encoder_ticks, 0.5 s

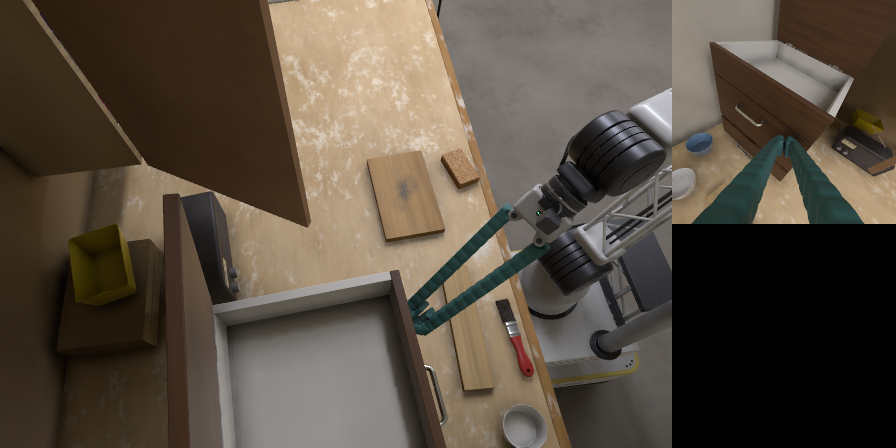R joints -19 -25 118 5 42 158, 574 200 302, 65 28 -71, 55 -81 18, 0. Torso joints 191. Camera 718 426 1154, -1 -45 -89, -99 12 -4
1833,1768,3389,2103,2527,3849,0,191

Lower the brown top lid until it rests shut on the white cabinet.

1828,1745,3292,2103,2628,3869,0,191
